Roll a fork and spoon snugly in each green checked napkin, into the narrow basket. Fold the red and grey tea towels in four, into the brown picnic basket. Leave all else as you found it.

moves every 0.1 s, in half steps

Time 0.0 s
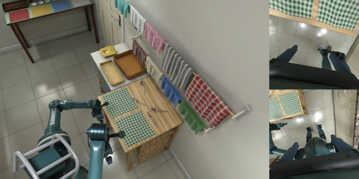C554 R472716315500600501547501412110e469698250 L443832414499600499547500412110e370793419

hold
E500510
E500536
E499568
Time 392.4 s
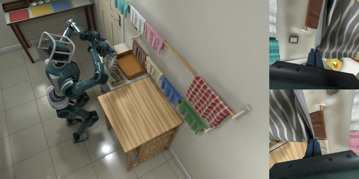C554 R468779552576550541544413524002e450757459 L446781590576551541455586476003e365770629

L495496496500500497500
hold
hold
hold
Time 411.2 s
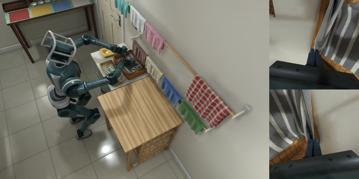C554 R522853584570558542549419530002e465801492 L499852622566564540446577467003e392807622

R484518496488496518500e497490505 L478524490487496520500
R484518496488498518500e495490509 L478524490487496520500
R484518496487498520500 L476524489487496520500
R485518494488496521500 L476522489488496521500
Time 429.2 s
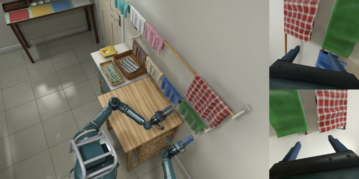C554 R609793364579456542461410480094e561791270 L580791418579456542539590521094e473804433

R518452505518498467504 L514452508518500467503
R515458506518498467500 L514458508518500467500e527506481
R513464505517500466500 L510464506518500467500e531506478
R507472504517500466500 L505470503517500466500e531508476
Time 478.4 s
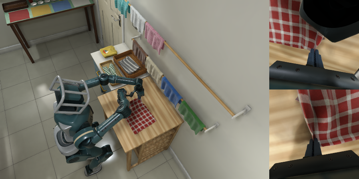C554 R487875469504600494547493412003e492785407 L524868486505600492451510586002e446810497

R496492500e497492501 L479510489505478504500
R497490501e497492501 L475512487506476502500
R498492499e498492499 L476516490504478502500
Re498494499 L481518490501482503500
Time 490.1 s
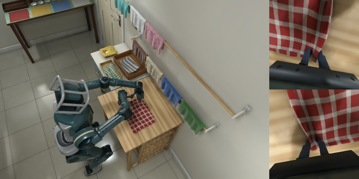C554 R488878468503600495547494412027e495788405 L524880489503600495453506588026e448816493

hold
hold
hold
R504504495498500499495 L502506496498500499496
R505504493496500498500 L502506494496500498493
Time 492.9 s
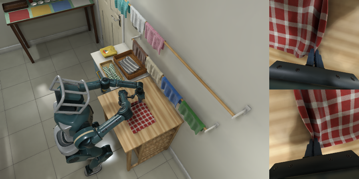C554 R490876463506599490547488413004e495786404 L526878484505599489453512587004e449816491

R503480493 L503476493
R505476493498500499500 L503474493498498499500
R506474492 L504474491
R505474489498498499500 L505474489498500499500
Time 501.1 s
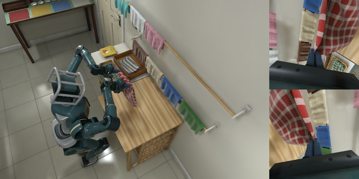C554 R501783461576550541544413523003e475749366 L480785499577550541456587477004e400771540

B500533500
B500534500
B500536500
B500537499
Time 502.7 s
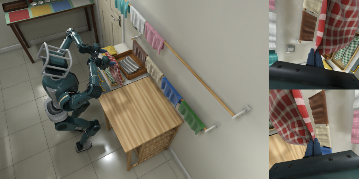C554 R470783518576550541544413524003e444749423 L449785555577550540456587476004e369771597

B500534500
B500533500
B500530500
B500528499
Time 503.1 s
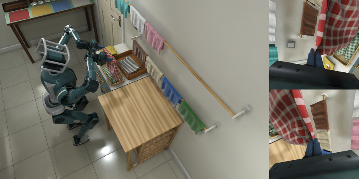C554 R463783531576550541544413523003e437749435 L441785569577550540456587477004e362771609

B500525499
B500524500
B500521500
B500518500
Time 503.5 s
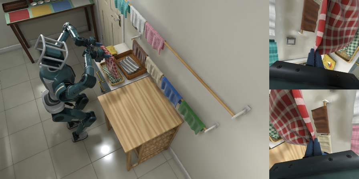C554 R458783540576550541544413523003e432749444 L437785577577550540456587477004e358771618

B500515500
B500512500
B500509500
B500506500
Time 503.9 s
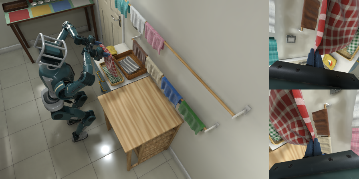C554 R456783544576550541544413523003e429749449 L435785581577550540456587477004e355771623

hold
B506501500
B518500500
B533500500
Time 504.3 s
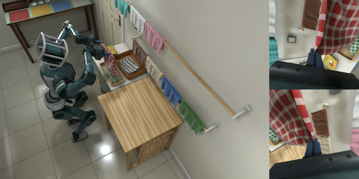C554 R459783546577550541544413523003e432749451 L438785584577549540456587477004e357771625

B540500500
B536500499
B521500499
R495496496
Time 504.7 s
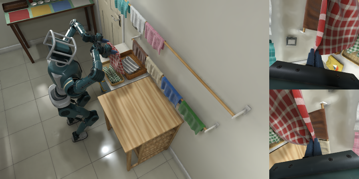C554 R471784553576550541545414523003e444749457 L450786590577550540456587477004e370771631

hold
hold
hold
hold
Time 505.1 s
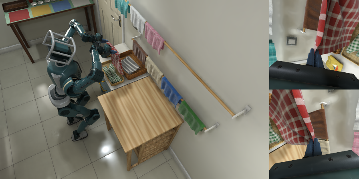C554 R470783552576550541544413523003e444749457 L449785590577550540456587477004e370771631

hold
R500500500 L500500500
E507504
E519513
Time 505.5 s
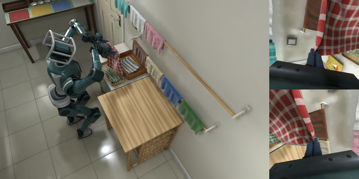C554 R470783552576550541544413523003e444749457 L449785590577550540456587477004e370771631

E527518
E523515
hold
hold
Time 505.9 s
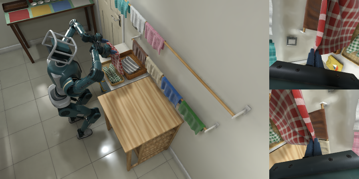C554 R470783552576550541544413523003e444749457 L449785590577550540456587477004e370771631

hold
hold
hold
hold
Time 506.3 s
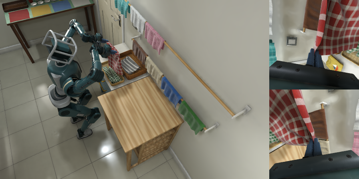C554 R470783552576550541544413523003e444749457 L449785590577550540456587477004e370771631

hold
hold
hold
R503500504 L503498504
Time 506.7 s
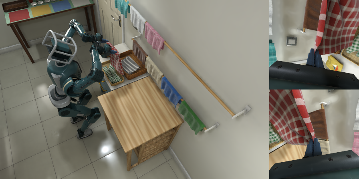C554 R470783552576550541544413523003e444749457 L449785590577550540456587477004e370771631

R509502509 L508498511
R515504515501500498500 L514498519
R521506520 L520498522501500498500
R526506523 L522498526
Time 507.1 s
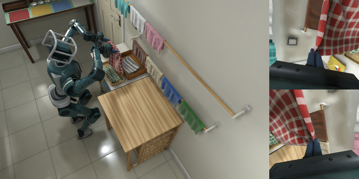C554 R474784556577549541544413523003e445750460 L453785593577549540456587477004e369772632

R527508526499500497500 L525498530501498498500
R527510526 L525498530
R526510523 L524498527
R524512522501500498500 L524500527501500498500
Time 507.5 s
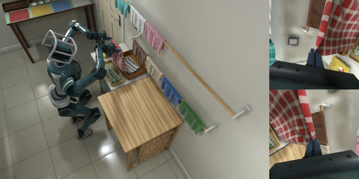C554 R479786561577549541543413523003e447751465 L458785599577549541457587477004e369775633

R522514521 L522504526
R523520520501502498500e505504523 L522510526501500498500
R524522518 L523514524
R519524515499502497500 L520516522501502498500
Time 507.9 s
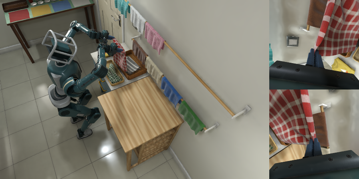C554 R483790566578548541542412522003e449753470 L463787604578548541457588478004e370777634

R514526512499502497500 L514520517
R506530506501504498500 L507524513501500498500
R502536501 L503530506501500498500
R501540498 L500536504501502498500
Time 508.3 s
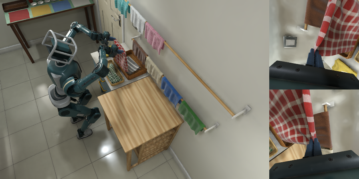C554 R484796568579547540542412521003e451755473 L465793606579547540458588479004e369781636

R501540498 L500538504e493514508
R501534498498504499500 L500532504
R502524496 L499520502500500500500
R501514498 L499512502
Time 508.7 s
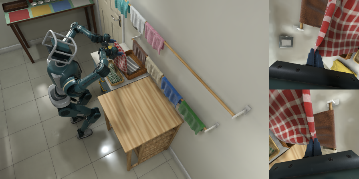C554 R484802568579547539542412521003e452757476 L465799606579547539458588479004e369783637

hold
hold
hold
hold
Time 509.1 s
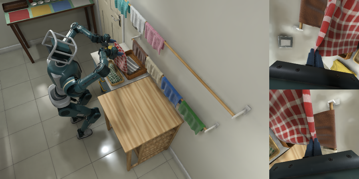C554 R484803568579547539542412521003e452757476 L465799606579547539458588479004e369784637

R502500496
hold
R502498496 L499498502
R504494497500500500500e495494497 L501494503
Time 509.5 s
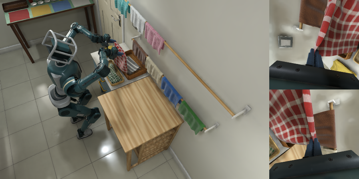C554 R484803568579547539542412521003e452757476 L465799606579547539458588479004e369784637

R506486501 L503486504500498500500
R510478503500498500500 L506478506500496500500
R513472505 L511474506
R516466504500498500500 L512470507
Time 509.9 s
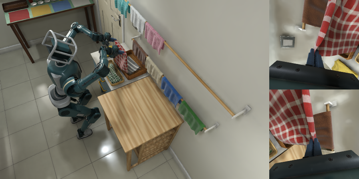C554 R486798569578547541542412521003e452756475 L467795607578547540458588479004e370782636

R517466507 L514470508501496498500
R517472507500498500500 L514474508
R517478507 L516480509
R518484508 L515486510500498500500
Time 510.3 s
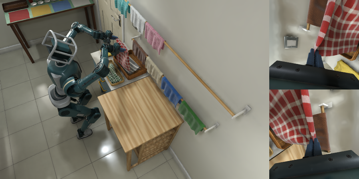C554 R490792571578547542542412522003e451756474 L470790609578547541458588478004e372780634

R519490511 L517488511
R519494511 L519490511
R522494510 L521492512
R520494509e500500509 L519494511
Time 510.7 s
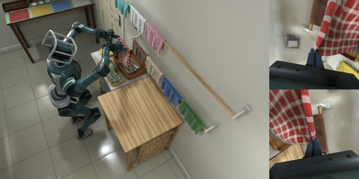C554 R494791573578547542542412522003e452757476 L475789611578547542458588478004e374780633

R518496508e498498508 L518496510
R515496506 L514496508
R510500503 L509498505
R504504500 L504502502
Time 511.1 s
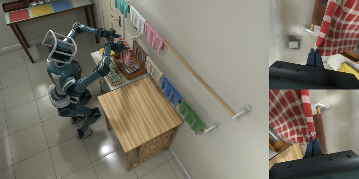C554 R497790575578547542542412522003e452757478 L477788612578547542458588478004e375780632

R499508497 L498508499
R496514498 L496514500
R496520495 L494520499
R494522494 L493522496
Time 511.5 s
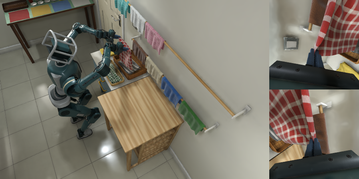C554 R496794574578547542542412522003e452757478 L476792612578547542459588478004e375781633

R492524493 L491524495e493504505
R489524494 L489522494
R489522494 L489520496
R488518493 L487518495
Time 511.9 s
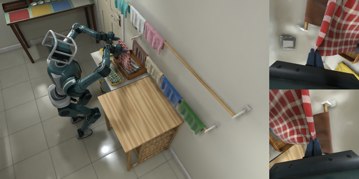C554 R494798573578547542542412522003e453759477 L474796611578547542459588478004e374783634

R484516491 L483518493
R480516487 L479516488499500502500
R475516484497500501500 L475516487
R472514485e495490493 L472516485
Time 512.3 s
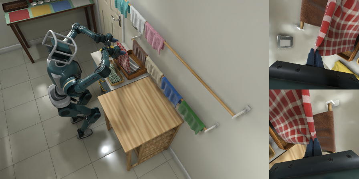C554 R489802570578548541542412523003e453759476 L469800608578548541458588478004e372784635

R472512485e494490494 L471514486
R475512487e497494494 L473512487
R479512488e498496495 L479510488499500502500
R484508491499500502500 L484508491
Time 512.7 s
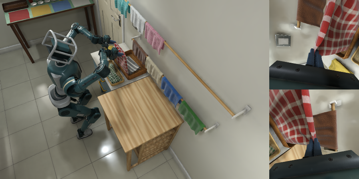C554 R484804568578548541542412523003e453757475 L464802606577548541457588478004e370784637

R489504494 L489504496
R495502497 L494502499
hold
hold
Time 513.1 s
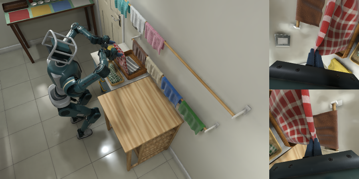C554 R483805567577548541543413523003e453757474 L463803605577548541457588477004e370784637

hold
hold
hold
R498506504 L498504504500498500500
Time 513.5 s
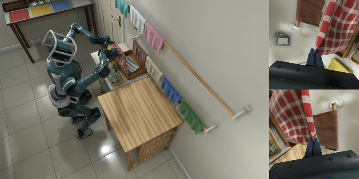C554 R483805567577549541543413523003e453757474 L463803605577548541457588477004e370784637

R498510508500498500500 L498510508
R499516511 L496518511500498500500
R499518511500498500500 L499520511500498500500
R501520507 L500520509
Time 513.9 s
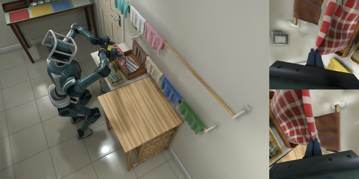C554 R482808570576549542542413524003e453758477 L463806607577548542457587477004e369786638

R504520505 L503520506
R507520504 L504518505
R507518504 L506518506
R509514505 L508516507500498500500
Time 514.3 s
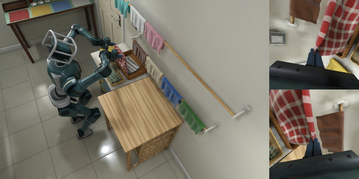C554 R484812570576549542542413524003e455761478 L464810608576549542457587477004e369788638

R511512506501498498500 L510512508
R511512506 L511508506501498498500
R512510507 L511508506
R514510508 L511510508
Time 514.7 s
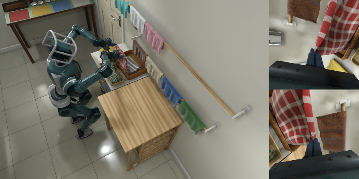C554 R486815572576548543542412524003e456762479 L466812609576548543458588477004e370790638

R516508509501498498500 L511510508501498498500
R514510508e502504505 L512510507
R515510506 L512508507
R514510508 L513510509
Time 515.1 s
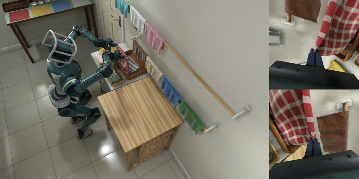C554 R489816574576547544541412523003e457764481 L469814611576547544459588477004e372791638

R514512508 L513512509
R512514507 L514514508
R513514505 L512514507e503502499
R515516506 L513514509e504498497
